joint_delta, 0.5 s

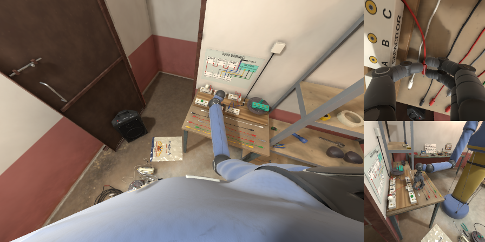R joints 16 2 5 85 33 -98 152, 777 -338 798, 7 6 -100, -99 16 -6, 3, tips 0 -14 158, 15 11 160, -15 13 160. Torso joints 933. Base. Camera 125 -11 1734, 53 -4 -84, -8 -100 0

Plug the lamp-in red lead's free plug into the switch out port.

R501507491512504484504497t500506496i500495497m500493497 B500500500
